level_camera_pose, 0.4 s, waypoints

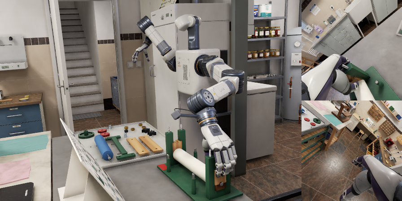R -82 121 2204, 0 100 0, -93 0 -36, 96, tips 15 -12 123, 21 106 124, 4 106 125, -13 107 122, -28 104 102. L 178 393 781, 0 100 0, -33 0 94, 40, tips 15 -19 124, 21 -75 126, 4 -74 125, -12 -75 121, -27 -77 109. Base. Camera 501, -1 20 98, 100 6 0
R480530801500600500407500464096t500500500i500500500m500500500r500500500l500500500 L544598445500600500467500594040t500500500i500500500m500500500r500500500l500500500 B500500500

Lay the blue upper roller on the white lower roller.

L542575447501600500470500595051t500507500i500494500m500493500r500492500l500493500
